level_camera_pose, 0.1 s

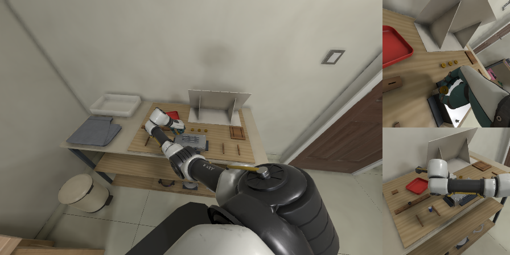R -87 640 574, 0 100 -1, 87 1 49, 18, tips 15 30 124, 24 63 126, 6 63 125, -10 40 65, -21 39 59. Base. Head -39 45. Camera 719, 0 72 70, 100 0 0
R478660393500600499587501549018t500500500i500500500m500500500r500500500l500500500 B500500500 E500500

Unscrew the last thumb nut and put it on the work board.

R478660393500600500562500578000t502526489i497484494m499487494r500500497l501500497
